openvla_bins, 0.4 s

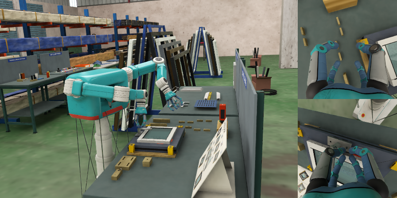R -57 181 1939, -3 100 -9, 76 8 65, 16, tips 0 -15 123, 14 0 123, 0 15 123, -15 0 123. L 209 59 2092, 53 84 -12, 9 -20 -97, 60, tips 0 37 123, 36 0 123, 0 -37 123, -37 0 123. Base. Camera 712, -5 -97 -22

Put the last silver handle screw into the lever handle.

128 122 128 128 128 128 32 128 128 128 128 128 128 128 128 128 128 128 128 128 128 128 128 128 128 122 128 128 128 128 128 128 128 128 128 128 128 128 128 128 128
